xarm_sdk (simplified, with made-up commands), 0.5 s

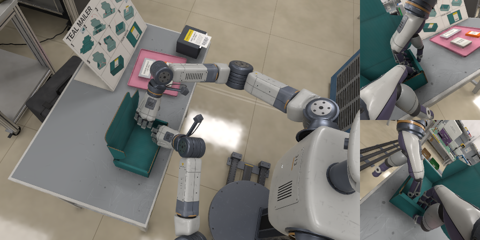R 625 -137 46, 13 0 -99, 1 100 0, 19, tips 16 29 124, 20 63 124, 4 63 124, -12 63 121, -27 63 109. L 533 -117 21, -1 -34 -94, -99 11 -3, 92, tips 15 6 124, 22 -101 125, 4 -100 125, -12 -100 121, -28 -101 104. Base. Camera 435 288 994, 7 -44 -89, -95 -30 7
right.set_servo_cartesian([625.4, -136.9, 45.5, -180.0, 7.3, 179.7])
right.set_gripper_position(165)
right.move_thumb(15.6, 29.4, 123.7)
right.move_index(20.3, 63.0, 124.0)
right.move_middle(3.7, 62.9, 123.8)
right.move_ring(-12.4, 63.0, 121.4)
right.move_little(-27.4, 62.9, 108.6)
left.set_servo_cartesian([532.5, -116.6, 20.7, -178.4, -20.0, -97.0])
left.set_gripper_position(814)
left.move_thumb(15.1, 6.4, 124.0)
left.move_index(21.8, -100.8, 125.3)
left.move_middle(3.8, -100.1, 125.2)
left.move_ring(-11.5, -100.5, 121.0)
left.move_little(-27.8, -100.8, 104.2)
base.move(0.0, 0.0, 0.0)

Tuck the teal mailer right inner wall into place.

right.set_servo_cartesian([619.6, -159.8, 85.5, -189.2, 3.7, 177.4])
right.set_gripper_position(269)
right.move_thumb(14.8, 24.1, 124.9)
right.move_index(21.3, 69.0, 125.0)
right.move_middle(3.7, 68.9, 124.8)
right.move_ring(-12.3, 69.5, 121.3)
right.move_little(-27.4, 71.9, 108.6)
left.set_servo_cartesian([532.1, -117.1, 19.4, -178.7, -20.1, -97.1])
left.set_gripper_position(809)
left.move_thumb(15.1, 6.5, 124.0)
left.move_index(23.5, -98.4, 125.6)
left.move_middle(3.9, -100.2, 125.7)
left.move_ring(-14.6, -100.7, 122.1)
left.move_little(-27.9, -100.5, 104.9)
